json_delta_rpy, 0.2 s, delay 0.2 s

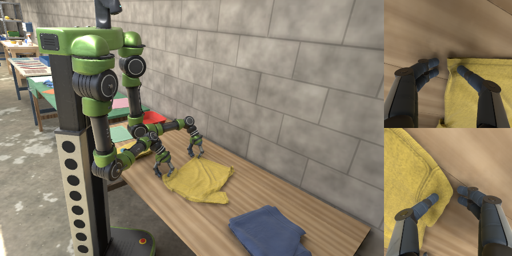R 285 127 21, 7 -1 -100, -99 7 -8, 36, tips 0 -27 145, 12 26 146, -12 26 146. L 453 391 18, 4 -2 -100, 87 -49 5, 34, tips 0 26 145, 12 -25 146, -12 -25 147. Base. Camera 486 -1084 850, -4 92 -39, 99 8 7

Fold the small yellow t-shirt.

{"right": {"position": {"x": -0.3, "y": 0.3, "z": -3.3}}, "left": {"position": {"x": -1.0, "y": -0.6, "z": 1.9}}}
